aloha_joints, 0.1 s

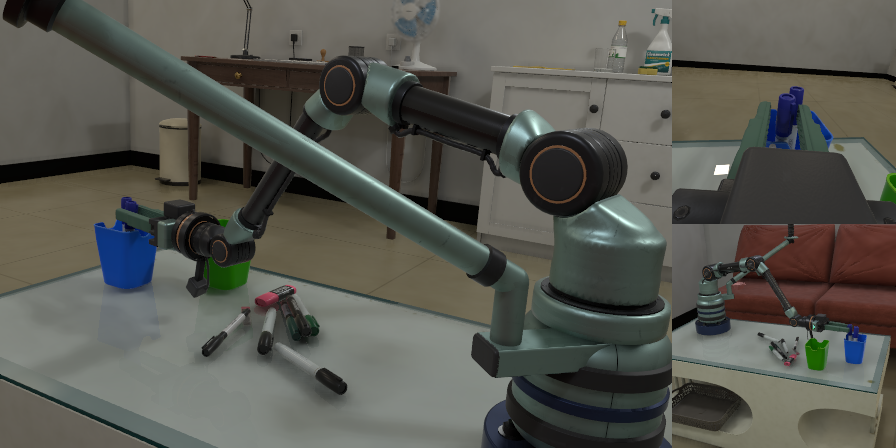R joints -35 72 72 -55 0, 589 417 127, 82 58 2, 58 -82 0, 26. Camera -496 387 385, 94 -26 -24, -25 -97 6
[-0.616, 1.256, 1.259, -0.960, -0.002, 0.32]

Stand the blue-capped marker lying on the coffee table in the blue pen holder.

[-0.616, 1.237, 1.292, -0.975, -0.002, 0.39]
